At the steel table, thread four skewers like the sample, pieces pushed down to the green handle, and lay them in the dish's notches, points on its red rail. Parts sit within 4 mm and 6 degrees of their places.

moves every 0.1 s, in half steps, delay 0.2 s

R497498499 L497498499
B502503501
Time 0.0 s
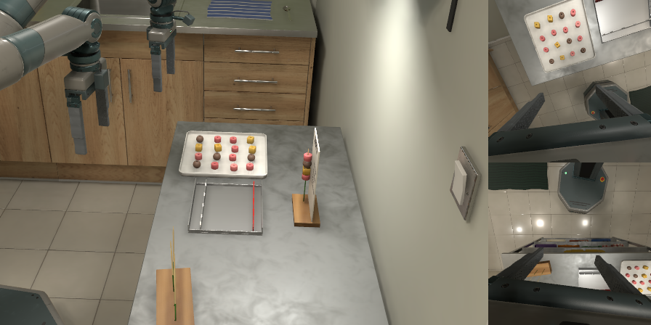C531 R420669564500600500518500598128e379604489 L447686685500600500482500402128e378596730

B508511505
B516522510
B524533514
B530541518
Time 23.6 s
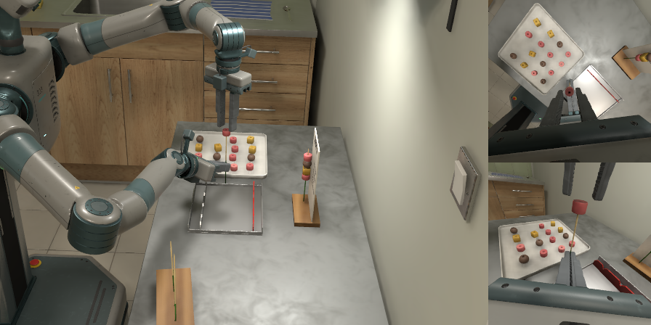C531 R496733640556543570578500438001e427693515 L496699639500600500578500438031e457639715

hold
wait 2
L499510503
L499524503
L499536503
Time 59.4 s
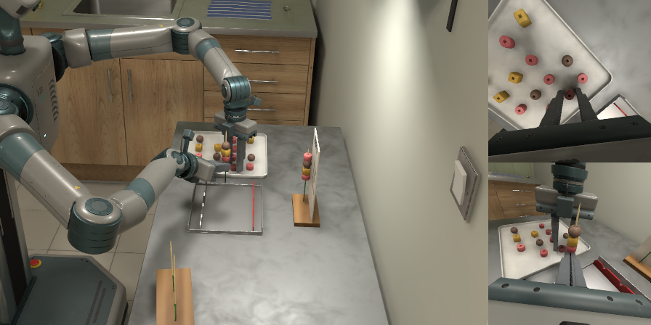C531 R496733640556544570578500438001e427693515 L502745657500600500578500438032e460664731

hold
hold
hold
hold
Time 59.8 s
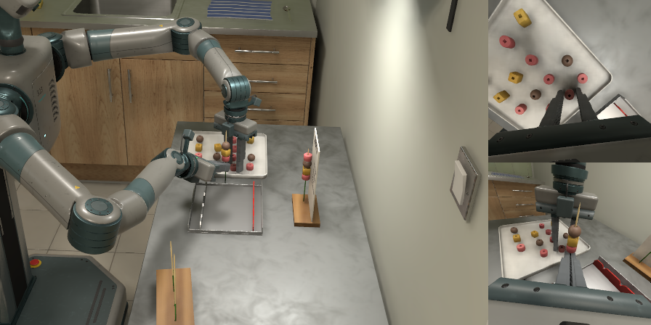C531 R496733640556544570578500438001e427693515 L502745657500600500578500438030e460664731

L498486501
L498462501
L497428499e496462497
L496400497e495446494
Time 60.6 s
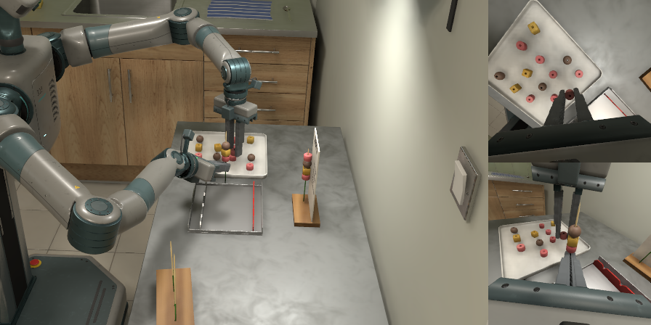C531 R496733640556544570578500438001e427693515 L502731657500600500578499438022e459656731

L490378471
L486390458e492442448
L482416446e494454440
L480446438e497468437
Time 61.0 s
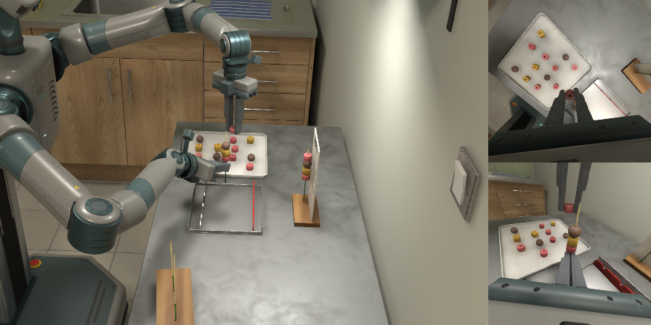C531 R496733640556544570578500438001e427693515 L501710653500600500578500438022e457645727

L483474448
hold
hold
L497498499
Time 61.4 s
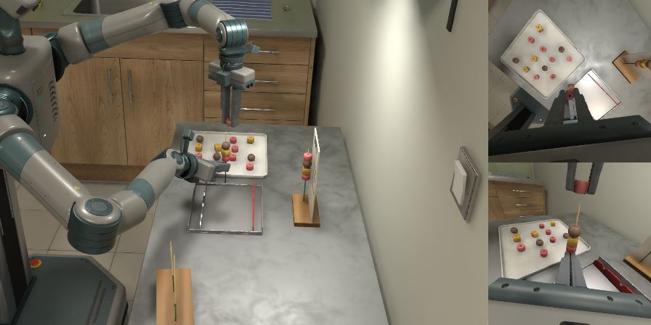C531 R496733640556543570578500438001e427693515 L498699643500600500578500438022e456638718

hold
L498498501
L498498501
L493500495
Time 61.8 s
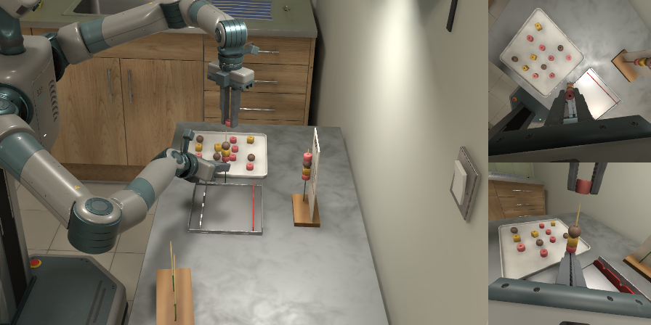C531 R496733641556544570578500438001e427693515 L498698642500600500578500438022e456638717

L486500489
L485504488
L487506488
L493516495
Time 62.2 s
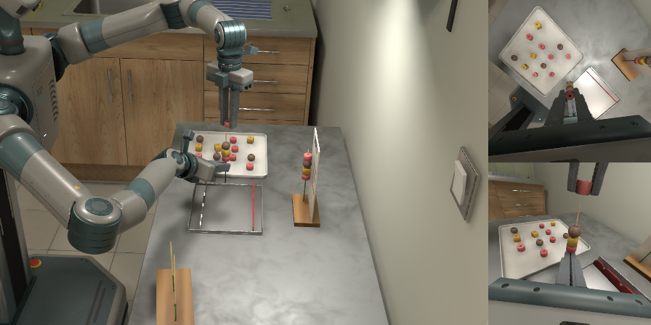C531 R496733641556544570578500438001e427693515 L497699641500600500578500438022e456638716

L495524498
L496530502
L497528504
L499520503
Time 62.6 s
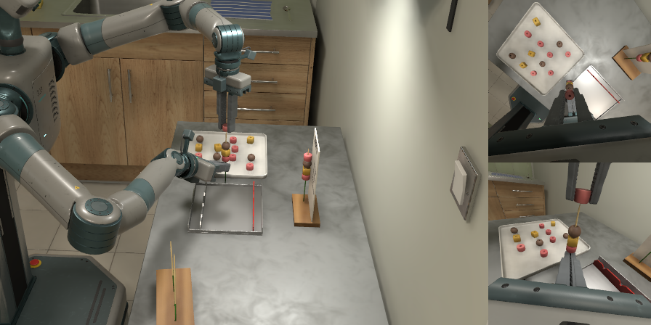C531 R496733640556543570578500438001e427693515 L496701639500600500578500438022e457639715

hold
L499504503
hold
hold
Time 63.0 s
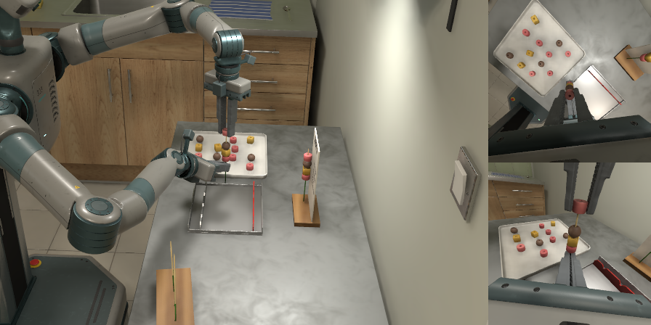C531 R496733640556544570578500438001e427693515 L496705639500600500578500438022e457641716

L499502503500500500510
hold
hold
hold
L496486502
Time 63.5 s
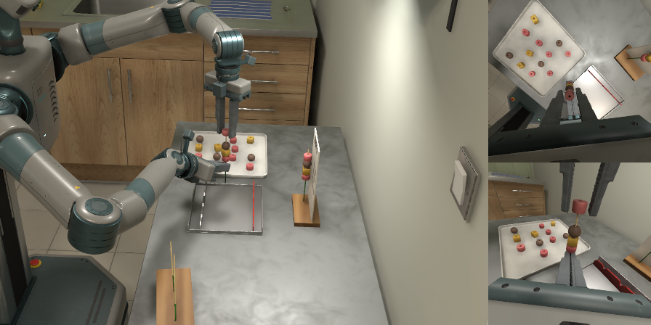C531 R496733640556543570578500438001e427693515 L496705640500600500578500438032e458642716

L496468502
L496460502
L498470501
hold
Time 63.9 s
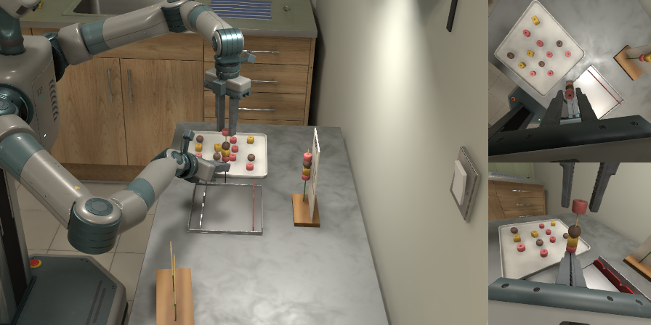C531 R496733640556543570578500438001e427693515 L496702640500600500578500438032e457641716

hold
hold
hold
L496498502500500500477
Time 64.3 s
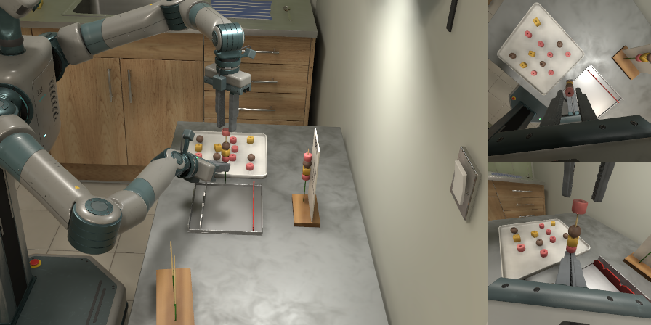C531 R496733640556543570578500438001e427693515 L496700639500600500578500438032e457639715

hold
hold
L499498503
L499506503
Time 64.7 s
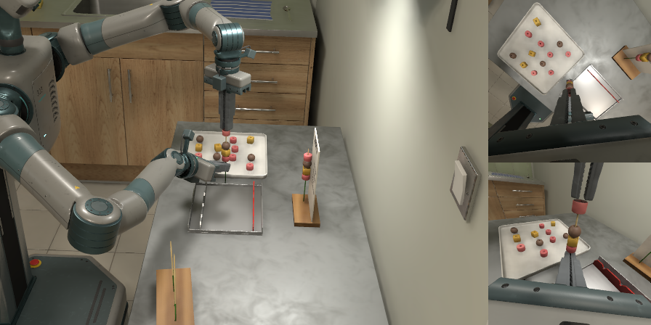C531 R496733640556543570578500438001e427693515 L495700639500600500578500438007e457639715

L499520503
L499532503
L498538501e506518499
L498544501
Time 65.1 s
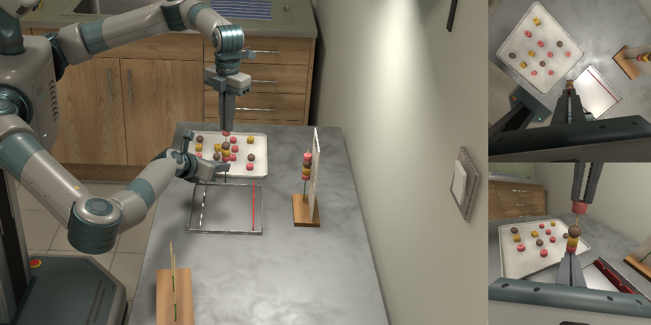C531 R496733640556543570578500438001e427693515 L496701639500600500578500438007e457640715

L499546503
L499548503
L500548504
L499548503
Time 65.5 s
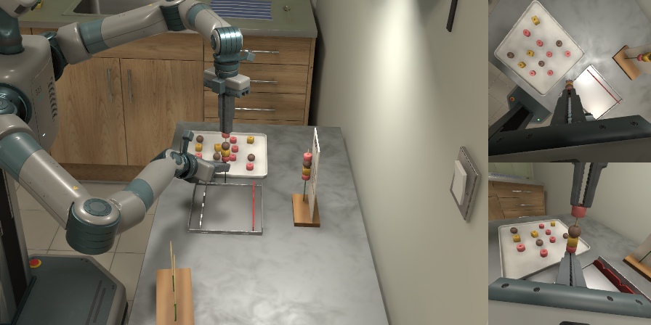C531 R496733640557543570578499437001e427694515 L495703639501600499578499438007e457640716

L499546503
L499546503
L499546503
L499546503
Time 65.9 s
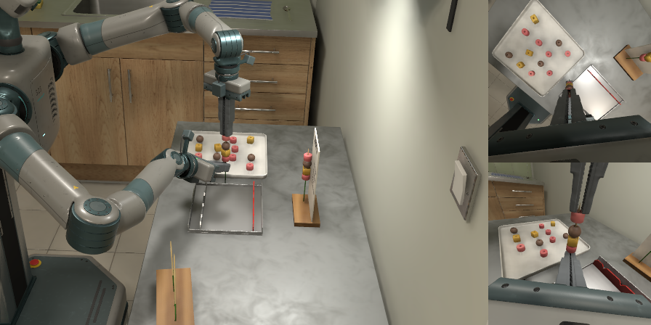C531 R496733640557543570578500437001e427694515 L495705639501600499579499438007e458641716

L497546504
L497546504
L497546504
L499546503
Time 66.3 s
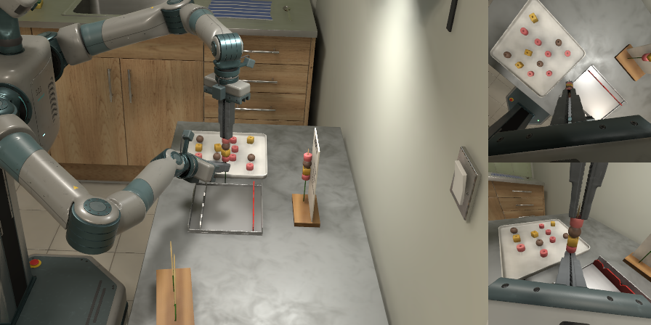C531 R496733640557543570578500437001e427694515 L495707639501600499579499438007e458643716

L499548503
L499550503
hold
L499532503
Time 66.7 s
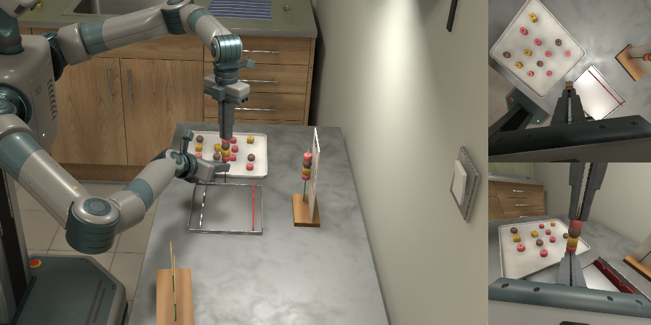C531 R496733640557543570578499437001e427694515 L495708639501600499578499438007e458643716

L499500503
L499482503
L499480503
hold
hold
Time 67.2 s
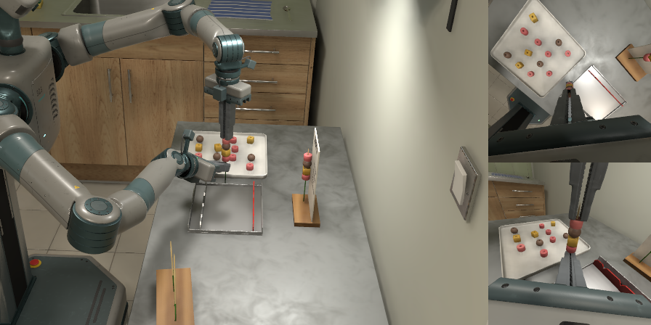C531 R496733640556544570578500438001e427693515 L496707639500600500578500438007e458643716

hold
hold
L517496525500500500525
L531498549e499504525
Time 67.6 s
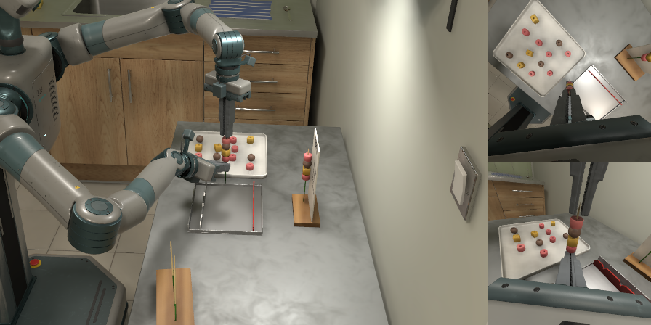C531 R496733640556544570578500438001e427693515 L496705639500600500578500438007e458642716

L537510582e498508553
R498498501 L531528605
R498484501496502506500 L517546619
R499464498495506512500 L505558625
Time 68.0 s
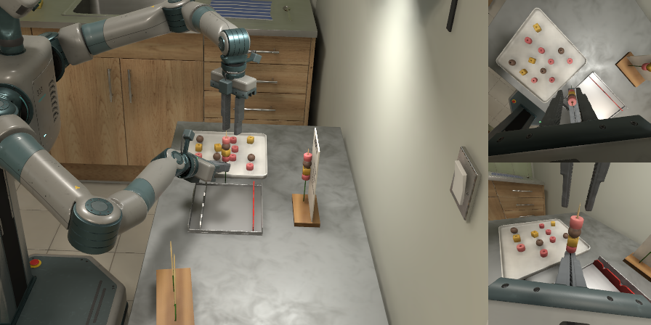C531 R496733640556544570578500438001e427693515 L500706648500600500578500438032e457642720

R500442496488514526500 L499566626
R495436487480520541500e541366528 L496568630e480542607
R493446468475524553500e537352533 L496568630e475540602
R491466446472528556500e525360528 L496568630e468540601
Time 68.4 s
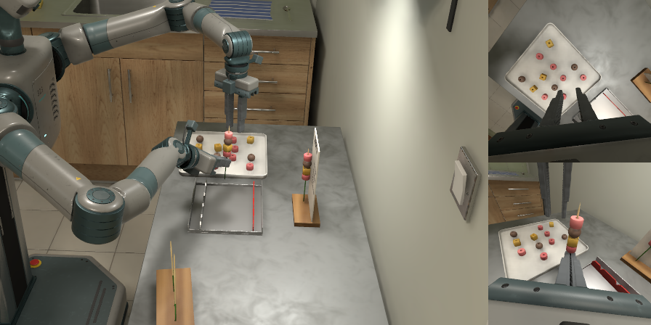C531 R497727640555551566575504434001e429687516 L502716668500600500578500438032e456648737

R488488423472528559500 L494566626e467542595
R487504408472528559500 L495564619e465542587
R484512398473528561500 L496552598e470534569
R483516396473528561500 L498538575
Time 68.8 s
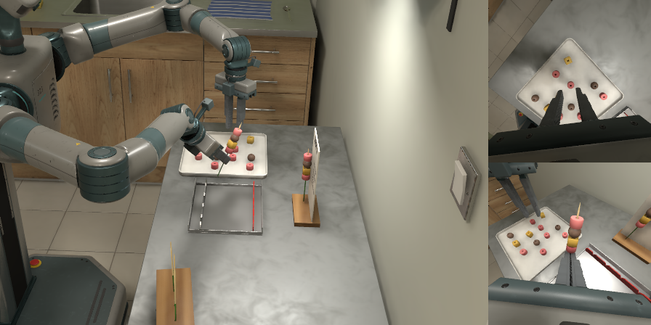C531 R496722631544576549560515422001e433665520 L501727689500600500578500438032e450654755

R483514395472528559500 L497522544
R482514393472528559500
R482514393472530559500
R482512393472530559500
